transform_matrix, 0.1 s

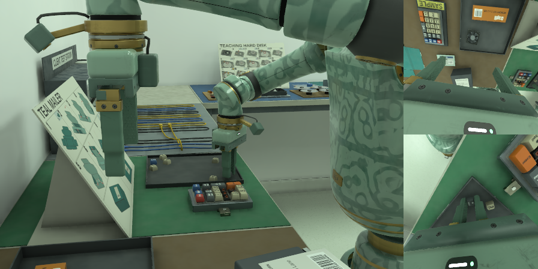R 390 -149 21, 1 0 -100, 53 85 1, 18. L 575 385 257, 0 0 -100, 0 -100 0, 110. Base. Camera 495 866 408, -3 -96 -27, -100 3 0
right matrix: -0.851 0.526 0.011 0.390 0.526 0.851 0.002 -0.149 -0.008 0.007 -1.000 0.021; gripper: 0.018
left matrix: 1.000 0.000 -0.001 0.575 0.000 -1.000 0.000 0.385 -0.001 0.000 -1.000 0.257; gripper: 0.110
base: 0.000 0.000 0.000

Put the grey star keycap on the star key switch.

right matrix: -0.832 0.555 0.010 0.394 0.555 0.832 0.002 -0.138 -0.008 0.007 -1.000 0.042; gripper: 0.013
left matrix: 1.000 0.000 -0.001 0.575 0.000 -1.000 -0.001 0.385 -0.001 0.001 -1.000 0.257
